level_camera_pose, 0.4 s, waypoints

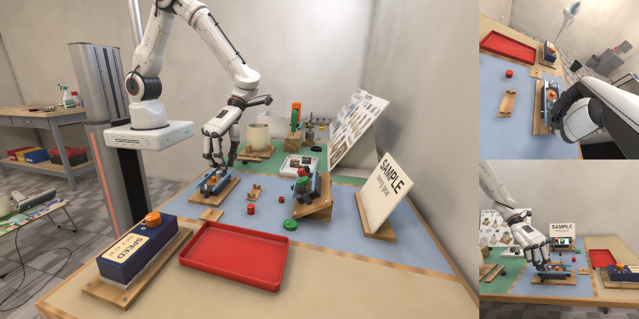R -58 269 701, 1 100 -1, -75 0 -66, 18, tips 21 43 177, 34 79 178, 9 86 178, -14 58 94, -30 56 84. Base. Camera 340, -1 34 94, 100 3 0
R486567425501600499425500434018t500500500i500500500m500500500r500500500l500500500 B500500500

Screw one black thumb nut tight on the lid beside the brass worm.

R486568425500600500401500512000t502517495i498495497m499493497r500500495l501501496
